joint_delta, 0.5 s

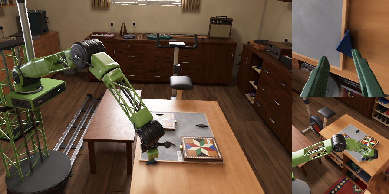R joints 21 65 68 24 66 -66, 982 -251 48, -12 43 -89, 51 -74 -43, 39. Torso joints 687. Base. Camera 1243 -1199 831, -27 87 -42, 95 30 2

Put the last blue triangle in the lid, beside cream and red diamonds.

R493516499508481502500 B500500500
